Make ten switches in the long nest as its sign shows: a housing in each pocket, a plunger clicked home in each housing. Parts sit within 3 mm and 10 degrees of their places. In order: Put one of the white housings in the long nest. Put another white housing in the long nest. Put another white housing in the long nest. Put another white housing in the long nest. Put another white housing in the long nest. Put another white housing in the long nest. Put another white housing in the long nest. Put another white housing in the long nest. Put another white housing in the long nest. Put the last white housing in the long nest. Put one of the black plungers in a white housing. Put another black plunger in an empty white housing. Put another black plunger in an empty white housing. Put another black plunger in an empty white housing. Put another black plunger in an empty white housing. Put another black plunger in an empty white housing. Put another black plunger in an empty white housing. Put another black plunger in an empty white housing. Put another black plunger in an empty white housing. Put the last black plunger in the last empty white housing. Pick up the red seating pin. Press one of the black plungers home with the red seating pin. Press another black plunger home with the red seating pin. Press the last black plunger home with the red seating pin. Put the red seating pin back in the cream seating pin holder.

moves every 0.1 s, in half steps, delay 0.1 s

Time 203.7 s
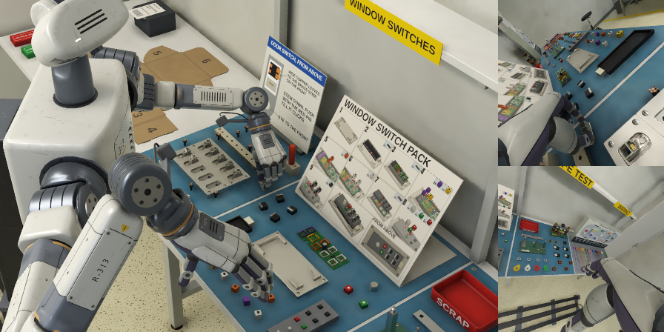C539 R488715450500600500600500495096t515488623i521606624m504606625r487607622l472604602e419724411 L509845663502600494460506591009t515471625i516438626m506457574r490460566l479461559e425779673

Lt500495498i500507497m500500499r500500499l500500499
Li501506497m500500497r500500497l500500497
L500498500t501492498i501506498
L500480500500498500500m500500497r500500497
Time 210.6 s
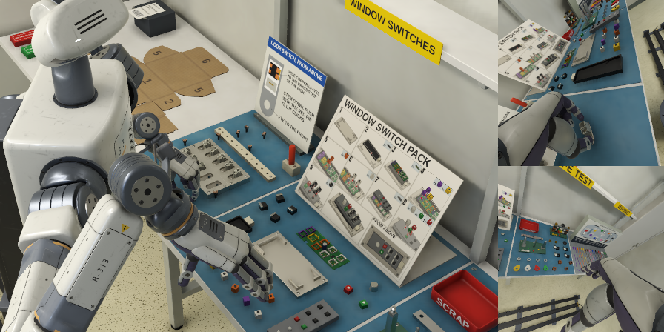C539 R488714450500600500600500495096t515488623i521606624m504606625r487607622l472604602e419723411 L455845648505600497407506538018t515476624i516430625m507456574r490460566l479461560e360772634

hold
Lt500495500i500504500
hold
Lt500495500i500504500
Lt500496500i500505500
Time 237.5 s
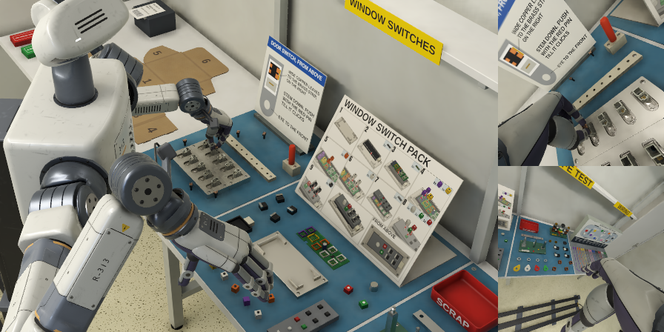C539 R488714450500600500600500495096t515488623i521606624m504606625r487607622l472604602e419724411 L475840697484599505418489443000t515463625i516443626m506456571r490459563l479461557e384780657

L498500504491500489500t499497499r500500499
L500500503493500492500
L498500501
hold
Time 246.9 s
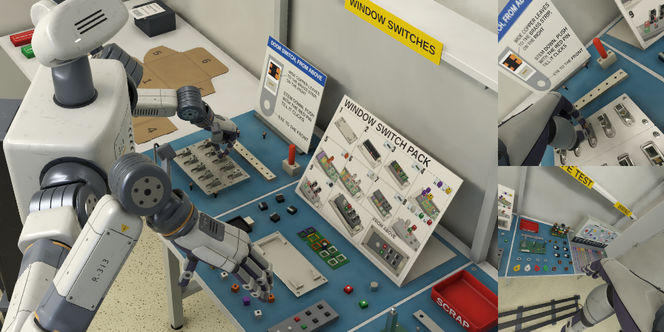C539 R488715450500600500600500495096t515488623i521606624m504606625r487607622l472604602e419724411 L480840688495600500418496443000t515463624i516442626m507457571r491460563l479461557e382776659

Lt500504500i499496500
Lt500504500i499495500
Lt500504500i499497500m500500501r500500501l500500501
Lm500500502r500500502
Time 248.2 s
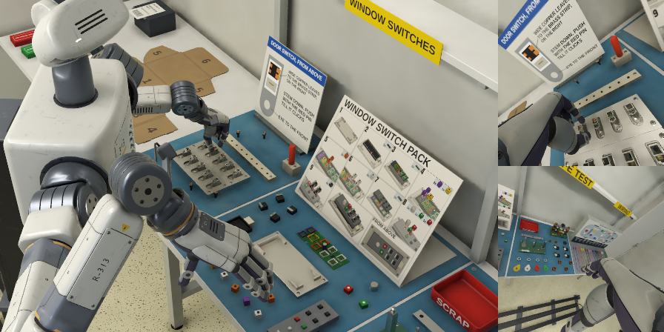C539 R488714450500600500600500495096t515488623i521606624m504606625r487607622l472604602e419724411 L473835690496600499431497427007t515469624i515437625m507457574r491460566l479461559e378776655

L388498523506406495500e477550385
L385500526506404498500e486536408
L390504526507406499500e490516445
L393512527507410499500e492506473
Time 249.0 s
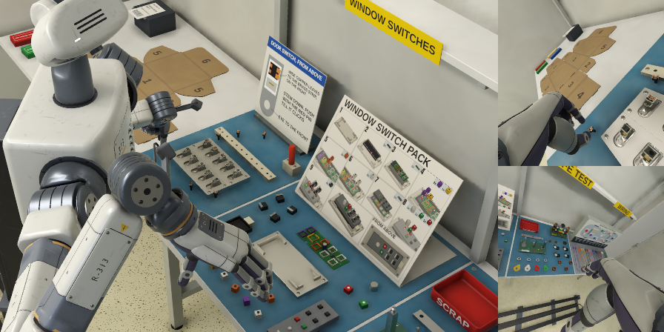C539 R487714450500600500600500495096t515488623i521606624m504606625r487607622l472604602e419723411 L435837698499600505534505406007t515469624i515437625m507457574r491460566l479461559e372786630

Le501500504
hold
hold
L504508502
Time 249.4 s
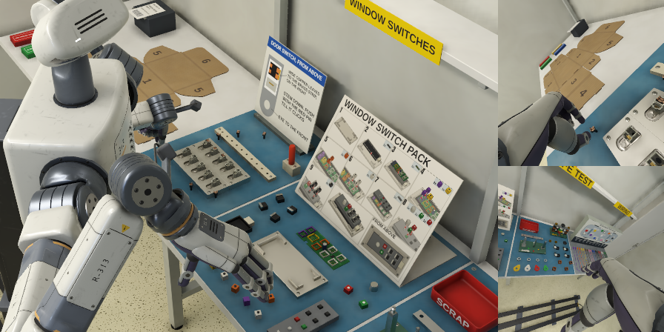C539 R488715450500600500600500495096t515488623i521606624m504606625r487607622l472604602e419724411 L434839699498600505538506408007t515469624i515437625m507457574r491460566l479461559e372786631

L508518503
L511524504
L507522502
L503518500
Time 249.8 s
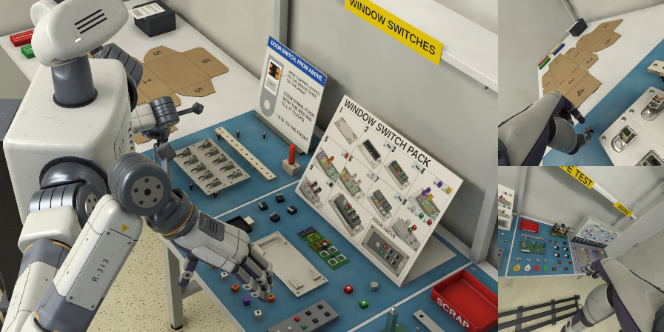C539 R488714450500600500600500495096t515488623i521606624m504606625r487607622l472604602e419724411 L435842699498600505538506408007t515469624i515437625m507457574r491460566l479461559e373787631

L500512500
hold
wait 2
Lt500495500i500505500
hold
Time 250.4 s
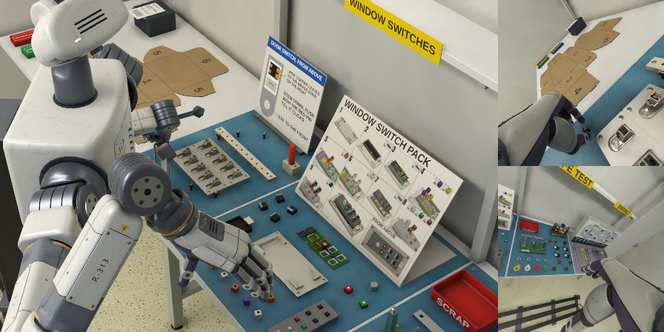C539 R488714450500600500600500495096t515488623i521606624m504606625r487607622l472604602e419724411 L436844699498600505537506407007t515469624i515437625m507457574r491460566l479461559e374788631

Lt500495500i500506500
Lt500496500i501506500
Lt500496500i501506500
Lt500498499i500503499
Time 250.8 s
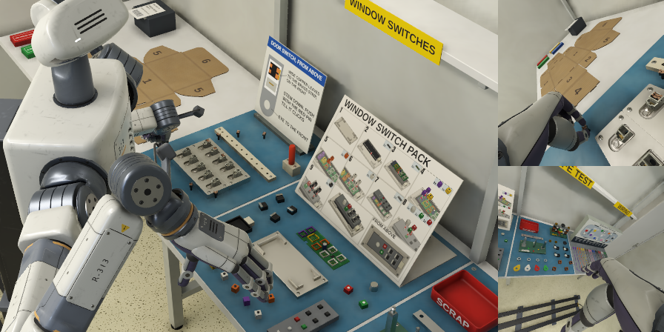C539 R487714450500600500600500495096t515488623i521606624m504606625r487607622l472604602e419724411 L436844699498600505538506407000t515464625i516442626m507457574r491460566l479461559e374788631

Lt500497498i500503498m500500499r499500499l500500499
Lm500500498r499500498l500500498
L504490499500504500500t501497499r500500497
L512470495500510500500m500500498
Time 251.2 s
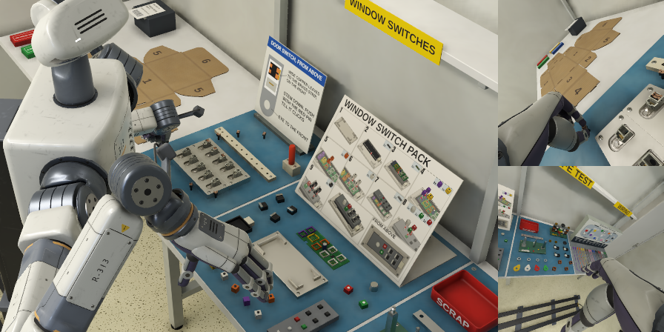C539 R488715450500600500600500495096t515488623i521606624m504606625r487607622l472604602e419724411 L436844699498600505538506407000t515464624i516444625m507457573r490460565l479461558e374788631

L534444487500526500500e483476526
L564420473500550500500e477462544
L596422461500574500500e482454561
L617446454500590500500e492452570
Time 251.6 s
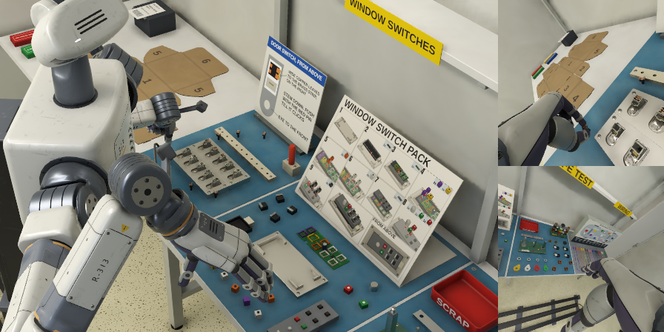C539 R487715450500600500600500495096t515488623i521606624m504606625r487607622l472604602e419724411 L442834697499600506521506402000t515464624i516444625m507457571r490460563l479461557e371784635

L624476450500596500500e506452580
L628494449499600498500e522452589
L624510450499598498500e536454593
L614528454499590498500e552460590
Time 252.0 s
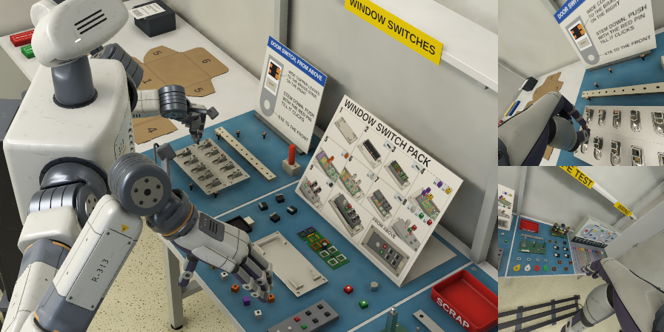C539 R487715450500600500600500495096t515488623i521606624m504606625r487607622l472604602e419723411 L466827688502600506459506409000t515464624i516444625m507457571r490460563l479461557e372774651

L586540465499568498500
L554540480499542498500
L526530490499520498500
hold
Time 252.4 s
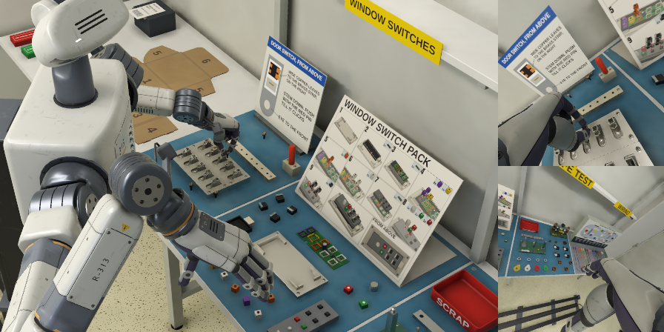C539 R488714450500600500600500495096t515488623i521606624m504606625r487607622l472604602e419723411 L483832681504600504422505437000t515464624i516444625m507457571r490460563l479461557e381769665

hold
hold
hold
L503504503500500506500
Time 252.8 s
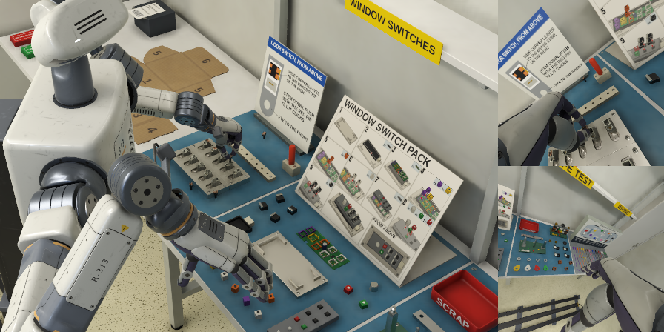C539 R487714450500600500600500495096t515488623i521606624m504606625r487607622l472604602e419723411 L485835680505600503419506442000t515464624i516444625m507457571r490460563l479461557e382769665

L503506503501502510500
L504510502503502513500
L504514499505500514500
L504518499506500519500
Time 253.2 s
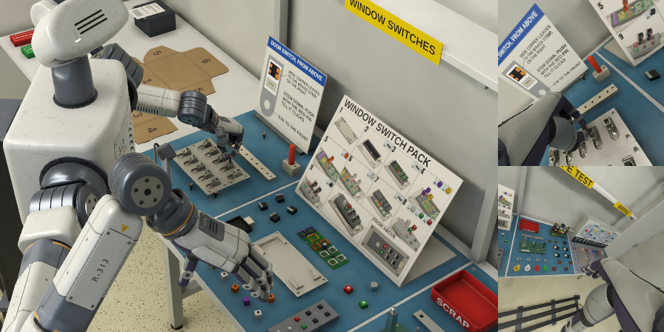C539 R488714450500600500600500495096t515488623i521606624m504606625r487607622l472604602e419723411 L485836680501600503418502442000t515464624i516444625m507457571r490460563l479461557e384769668

L503518500507500520500
L503514500506500516500
L500510500
L500504500499500496500
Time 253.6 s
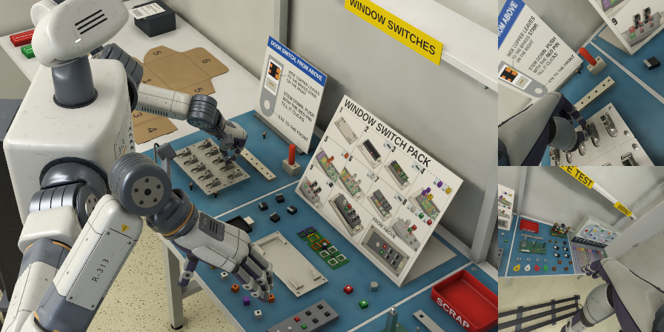C539 R488714450500600500600500495096t515488623i521606624m504606625r487607622l472604602e419723411 L485839681488599507419495442000t515464624i516444625m507457571r490460563l479461557e391770671

L499502498498500489500
L499500498494500487500
L498500501489500488500
L500500503489500488500e486488499
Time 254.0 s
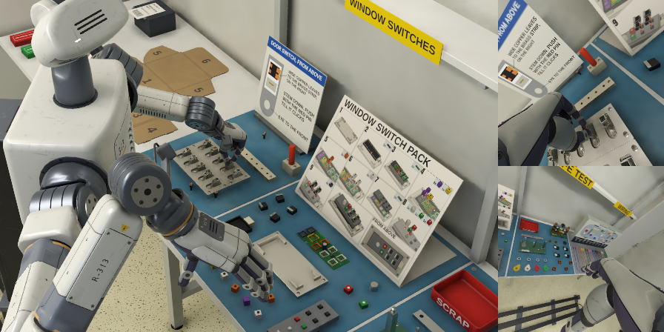C539 R487714450500600500600500495096t515488623i521606624m504606625r487607622l472604602e419723411 L486840680492599506419497442000t515464624i516444625m507457571r490460563l479461557e389771669

L500500503493500492500
hold
hold
hold
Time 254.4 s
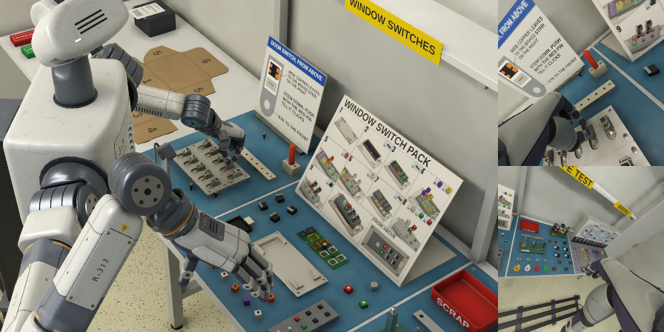C539 R488714450500600500600500495096t515488623i521606624m504606625r487607622l472604602e419724411 L486840681497600501418499442000t515464624i516444625m507457571r490460563l479461557e387769669

Lt500499500i500501500
Lt501500500i500501500
Lt500502500i500498500
Lt500504500i500496500
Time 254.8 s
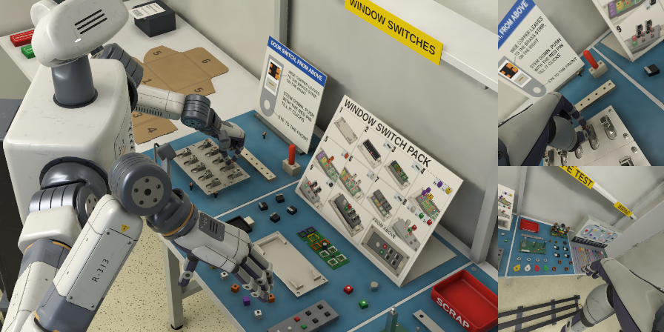C539 R488715450500600500600500495096t515488623i521606624m504606625r487607622l472604602e419724411 L486840681497600501418499442000t516465624i516443626m507457571r490460563l479461557e387769669

hold
Lt500502500m500500501r500500501
Li499498500m500500502r500500502l500500501
Ll500500502
Lm499500502r500500502
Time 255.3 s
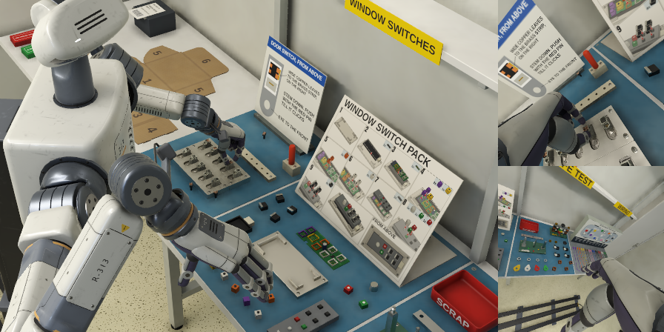C539 R488715450500600500600500495096t515488623i521606624m504606625r487607622l472604602e419724411 L486840681497600501418499442005t515468624i516439626m507457572r490460564l479461557e387769669

hold
L499492498
L499478498
L488470492499508498500
L472472480500520497500e462466499
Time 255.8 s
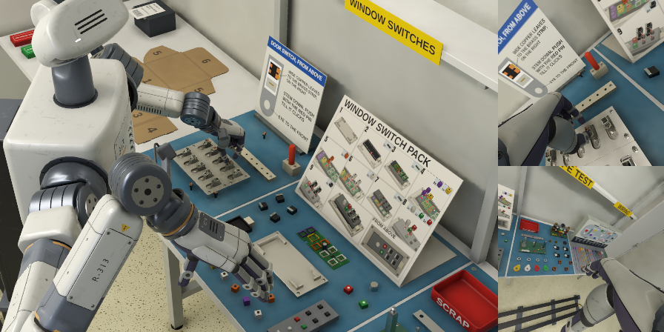C539 R488714450500600500600500495096t515488623i521606624m504606625r487607622l472604602e419723411 L486837680497600501418499442006t515468624i515438626m506457574r490460566l478461559e386768669

L444482464499536496500e433460478
L419492446500552494500e411448461
L409500441499560493500e410446451
L418508449499554493500e422472438
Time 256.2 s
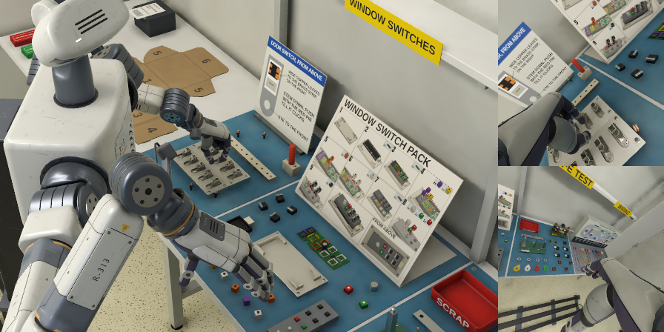C539 R488714450500600500600500495096t515488623i521606624m504606625r487607622l472604602e419723411 L474834672501600502406501467006t515468624i515438626m506457574r490460566l479461559e374760666

L434514457498546494500e435506422
L444518464499538496500e450514427
L457520471499532496500e468510448
L471518482500520497500e484504472
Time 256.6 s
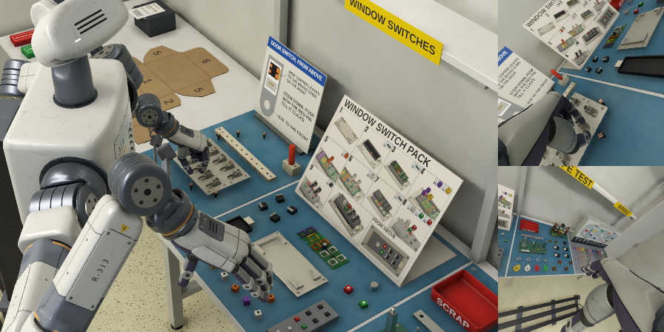C539 R488714450500600500600500495096t515488623i521606624m504606625r487607622l472604602e419724411 L461837663505600500400505496006t515468624i515438626m506457574r490460566l479461559e361758652

Le495502491
L499504498500504500500
hold
hold
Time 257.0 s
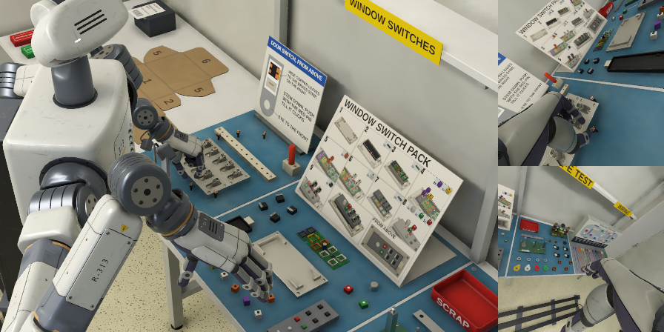C539 R487714450500600500600500495096t515488623i521606624m504606625r487607622l472604602e419723411 L459838662506600500400506503006t515468624i515438626m506457574r490460566l479461559e359758648

Le498510489
Le495532464
Le496554437
Le501564425
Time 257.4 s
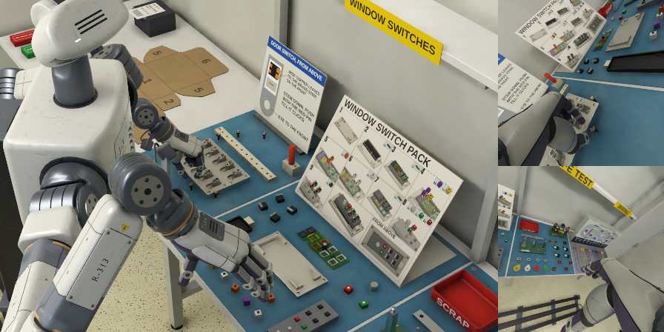C539 R487714450500600500600500495096t515488623i521606624m504606625r487607622l472604602e419723411 L459839662506600500400506503006t515468624i515438626m506457574r490460566l478461559e359761646

Le508566421
Le515568420
Le521562426
Le516542451
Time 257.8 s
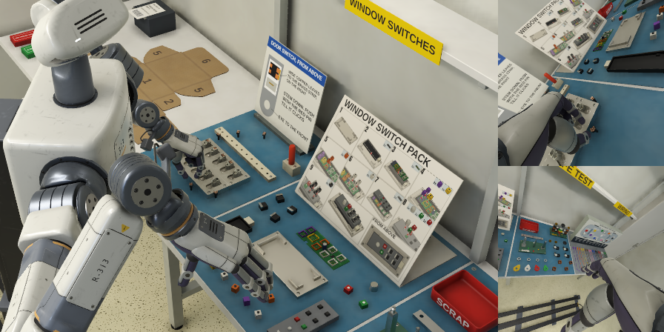C539 R488715450500600500600500495096t515488623i521606624m504606625r487607622l472604602e419724411 L459839662506600500400506503006t515468624i515438626m506457574r490460566l479461559e360773631

hold
hold
hold
L498510494
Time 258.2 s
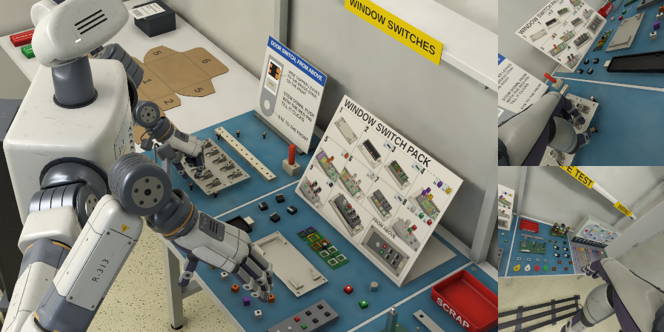C539 R488715450500600500600500495096t515488623i521606624m504606625r487607622l472604602e419723411 L459839662506600500400506503006t515468624i515438626m506457574r490460566l479461559e363779625

L498518489
L499524490
L500522494
L499518498
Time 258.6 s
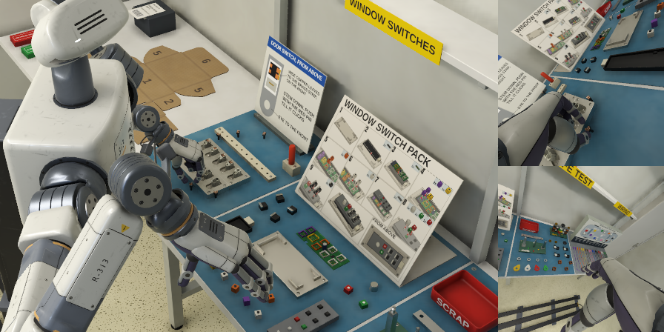C539 R488714450500600500600500495096t515488623i521606624m504606625r487607622l472604602e419723411 L459841660506600500400506503006t515468624i515438626m506457574r490460566l479461559e363779623

L500510500
L500504500
hold
Li500499500
hold
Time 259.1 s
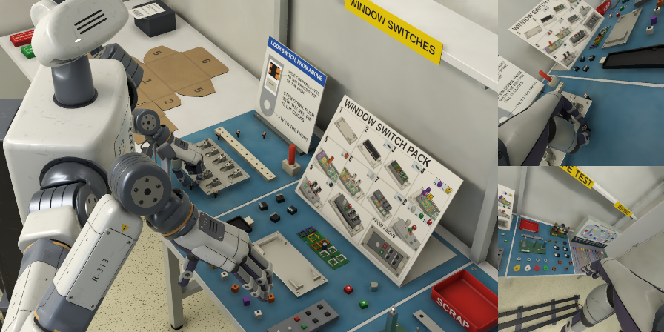C539 R487714450500600500600500495096t515488623i521606624m504606625r487607622l472604602e419723411 L458844660506600500400506503006t515468624i515439625m506457574r490460566l479461559e363780623

hold
Lt500495500i501505500
hold
Li500505500
Lt500496500i500505500
Lt500499499i500502499
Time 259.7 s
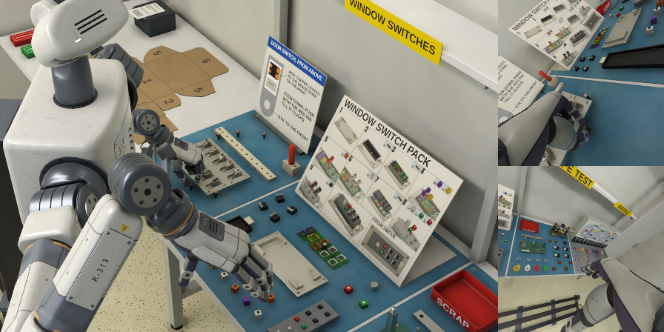C539 R488714450500600500600500495096t515488623i521606624m504606625r487607622l472604602e419723411 L458844660506600500400506503000t515464624i516442626m506457574r490460566l479461559e363780623

Lt500498499i500503499m500500499r500500499l500500499
L501490502498504501500m500500498r500500498l500500498
L504472502500510500500t500496499i500503499m500500497
L512452505500526500500r500499498
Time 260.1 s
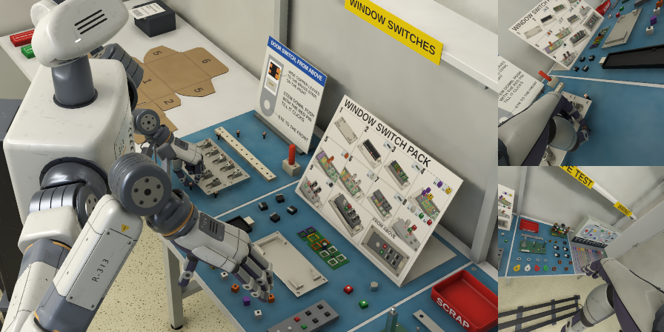C539 R488715450500600500600500495096t515488623i521606624m504606625r487607622l472604602e419723411 L458843660506600499400506504000t515464624i516443626m506456573r490460565l478461558e363780624

L521440509500548500500e516484579
L532446512500572500500e542494604
L539470514498588501500e567498619
L543492516498596501500
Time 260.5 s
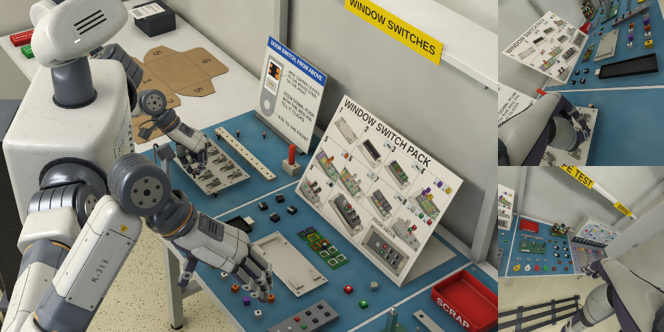C539 R487715450500600500600500495096t515488623i521606624m504606625r487607622l472604602e419724411 L462833661505600498406506534000t515464624i516444625m506456571r491459563l478461557e366777638

L546500516497598500500
L546500516499598498500
L544500514500598500500
L543500513500596500500
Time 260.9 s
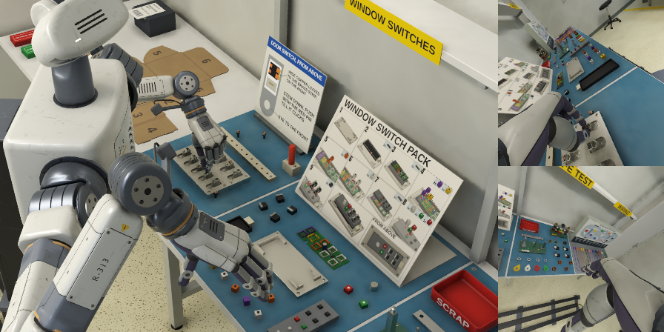C539 R488714450500600500600500495096t515488623i521606624m504606625r487607622l472604602e419723411 L471832664503600494447506585000t515464624i516444625m506456571r491459563l478461557e384774663

L543500513500598500500e632460581
L544500514500598500500e634458566
L543500516500598500500
L543500516500598500500
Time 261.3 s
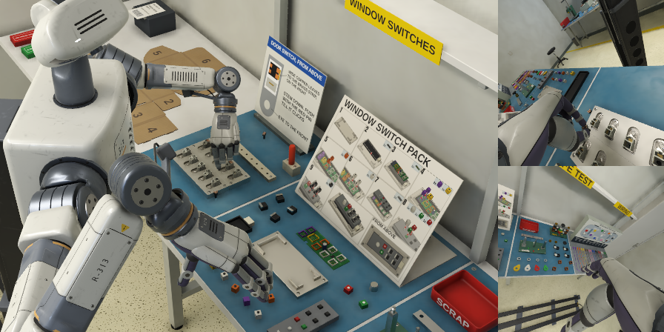C539 R487714450500600500600500495096t515488623i521606624m504606625r487607622l472604602e419723411 L479832667499600494511506599000t515464624i516444625m506456571r491459563l478461557e410768680

L543500516500600500500
L542500511500592500500e604498494
L536504508500582500500e587490496
L527510506500560500500e562484499
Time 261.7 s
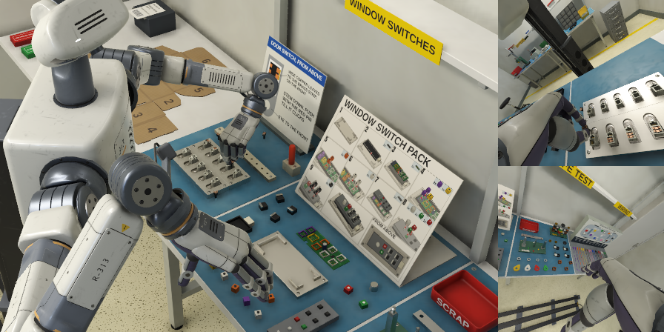C539 R488714450500600500600500495096t515488623i521606624m504606625r487607622l472604602e419723411 L487832670495600496570507571000t515464624i516444625m506456571r491459563l478461557e433765682

L515516505500536500500e538490498
L506516500500516500500e517498496
hold
hold
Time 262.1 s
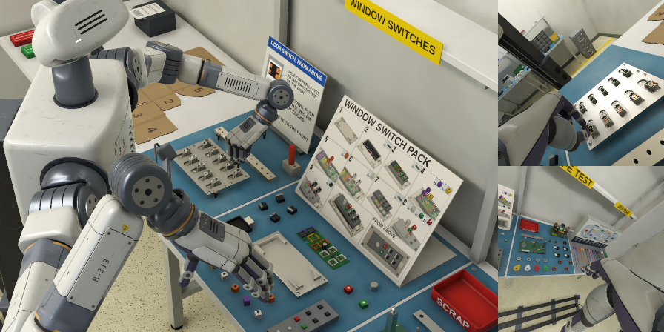C539 R488715450500600500600500495096t515488623i521606624m504606625r487607622l472604602e419723411 L491835672494600497588507547000t515464624i516444625m506456571r491459563l478461557e442763682

hold
L500504500496488498500e497492505
L498506501492478499500e498484510
L497510505487480501500
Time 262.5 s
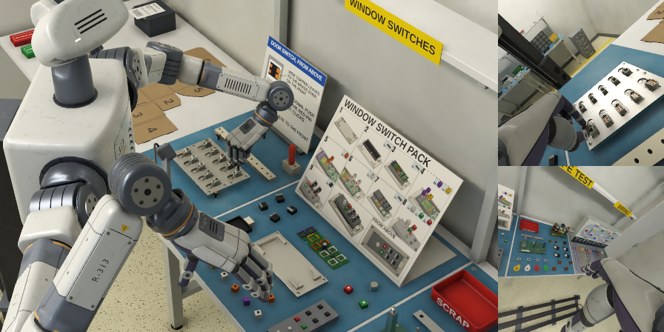C539 R488715450500600500600500495096t515488623i521606624m504606625r487607622l472604602e419724411 L491835671494600497587507548000t515464624i516444625m506456571r491459563l478461557e442763682

L500512506482492500500
L500516503479498500500
L501518502479500500500
L500516500486500502500
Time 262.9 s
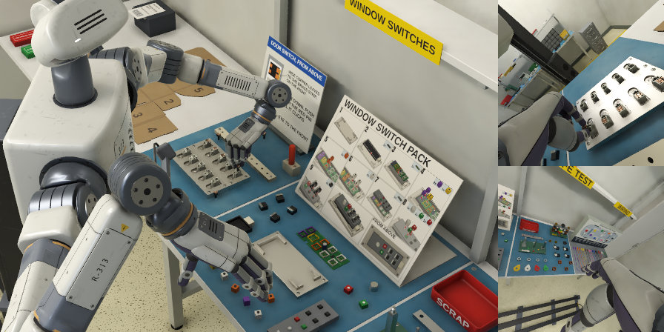C539 R487714450500600500600500495096t515488623i521606624m504606625r487607622l472604602e419723411 L490837672495599485583513555000t515464624i516444625m506456571r491459563l478461557e443763682

L501510502
L500504500504500499500
L498502501513500497500
L498500501520500496500
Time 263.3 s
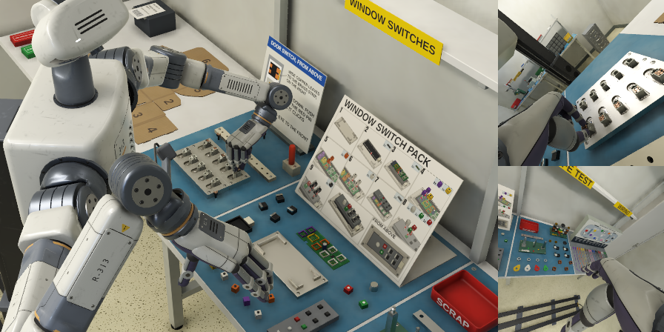C539 R488714450500600500600500495096t515488623i521606624m504606625r487607622l472604602e419723411 L491840672494597478583517554000t515464624i516444625m506456571r491459563l478461557e444765680

L500502497523500493500
L500500497522500494500
L499500496514500495500
hold
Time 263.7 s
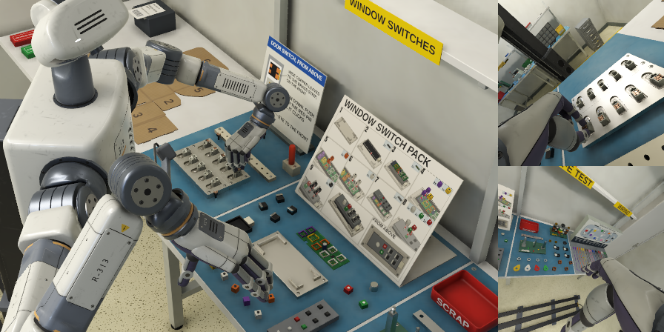C539 R488714450500600500600500495096t515488623i521606624m504606625r487607622l472604602e419723411 L491840672498600494583505556000t515464624i516444625m506456571r491459563l478461557e441763683

hold
hold
Lt500498500i500502500
Lt499500500i500501500
Lt500502500i500498500
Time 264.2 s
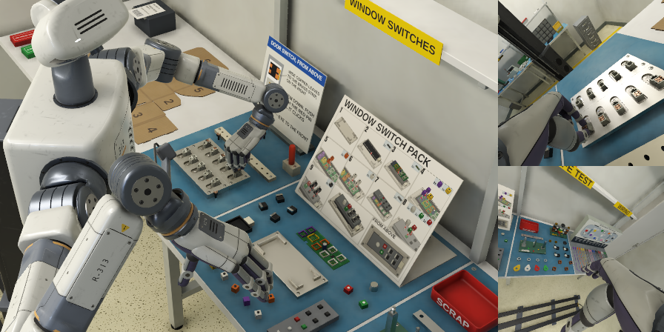C539 R488714450500600500600500495096t515488623i521606624m504606625r487607622l472604602e419723411 L491840672499600496583503556000t515464624i516444625m506456571r491459563l478461557e441762683

Lt500504500i499496500
hold
Lt500502500i499496500m500500501r500500501
Lm500500502r500500502l500500501
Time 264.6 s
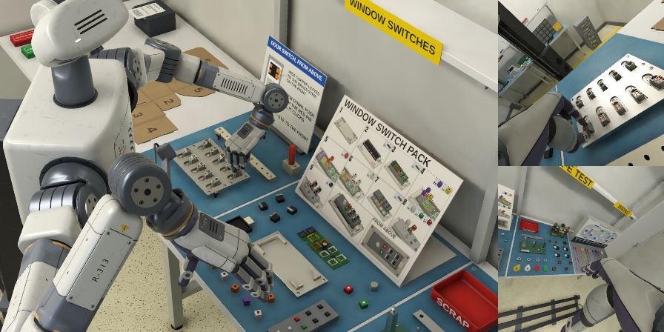C539 R488714450500600500600500495096t515488623i521606624m504606625r487607622l472604602e419723411 L491840672499600496583503556003t515467624i516441626m506456571r491459563l478461557e441762683

Ll500500502
Li500499500m500500502
Lr500501501l501500501
hold
Lr500501501
L501494502
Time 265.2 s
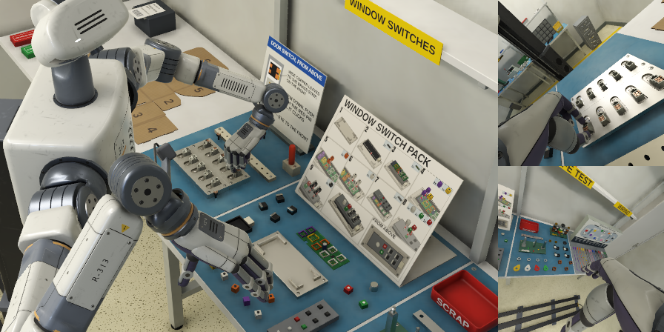C539 R488714450500600500600500495096t515488623i521606624m504606625r487607622l472604602e419723411 L491840672499600496583503556006t515468624i516439626m506456574r491460565l479461559e441762683

L501482504501496502500
L505478512501484502500
L510482526500464500500
L517490544500440500500
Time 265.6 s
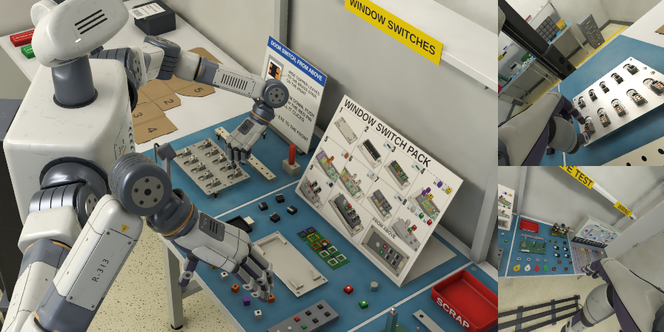C539 R488715450500600500600500495096t515488623i521606624m504606625r487607622l472604602e419723411 L491837673498600497579503561006t515468624i516439626m506456574r491460566l479461559e440761684

L526494560498420501500
L528500569498410501500
L529502570498404501500
L529500570501406502500
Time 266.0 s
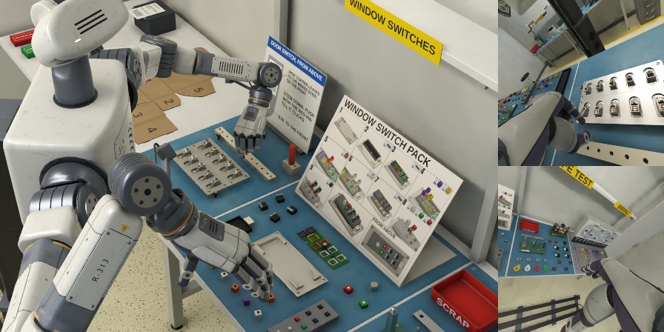C539 R488714450500600500600500495096t515488623i521606624m504606625r487607622l472604602e419724411 L496836685500600495536505593006t515468624i516439626m506456574r491460566l479461559e439760684

L529498570501402502500
L529500570500404500500e477490507
L528502571500404500500
L530500572500406500500
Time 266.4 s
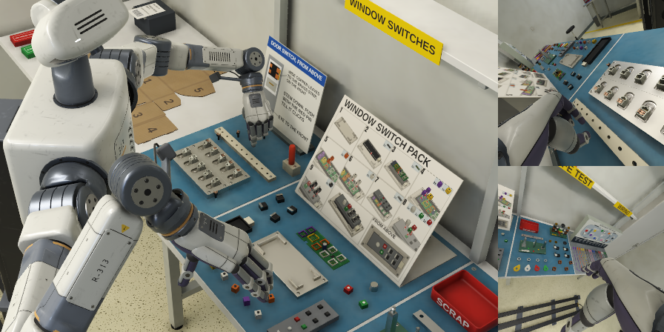C539 R488714450500600500600500495096t515488623i521606624m504606625r487607622l472604602e419724411 L502836699501600495470505595006t515468624i516439626m506456574r491460566l479461559e436759685

L529500570500404500500
L531502569500406500500
L527504564502412499500e466490506
L523510551500426497500e474492504
